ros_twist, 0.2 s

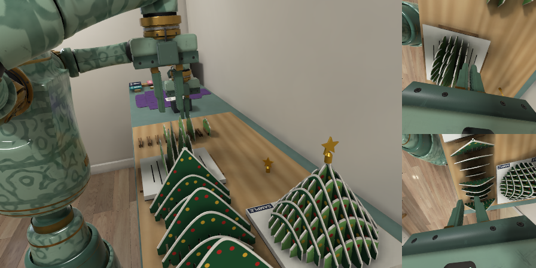R 404 -361 338, -1 1 -100, 100 3 -1, 24. L 493 26 187, -1 -1 -100, 100 0 -1, 6. Base. Camera 347 -852 472, 20 90 -38, 97 -25 -8

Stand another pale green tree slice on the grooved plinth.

right_twist: {linear: {x: 0.000, y: 0.000, z: 0.000}, angular: {x: 0.00, y: 0.00, z: 0.00}}
right_gripper: {position: 0.024}
left_twist: {linear: {x: 0.021, y: 0.234, z: 0.006}, angular: {x: 0.00, y: 0.00, z: 0.00}}
left_gripper: {position: 0.008}
cmd_vel: {linear: {x: 0.000, y: 0.000}, angular: {z: 0.00}}
